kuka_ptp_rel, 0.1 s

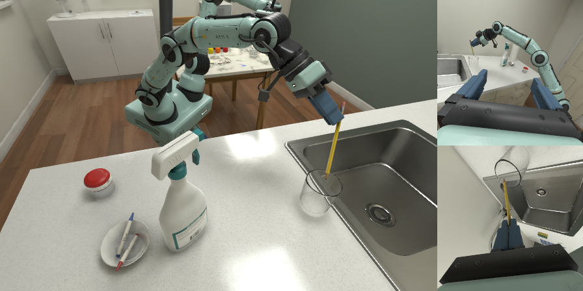R joints -13 29 -23 41 -4 49 -50, 606 -307 222, 77 -8 -63, -38 75 -54, 6. L joints -19 -12 -20 107 64 80 80, 279 92 282, 14 -99 -7, -99 -14 8, 94. Torso joints 245. Camera 579 -776 487, -36 66 -66, 87 48 1

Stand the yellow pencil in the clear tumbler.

R: PTP_REL {A1 -0.61, A2 -0.66, A3 -0.56, A4 2.36, A5 -0.63, A6 -1.77, A7 0.82}
R: GRIP(0.0)
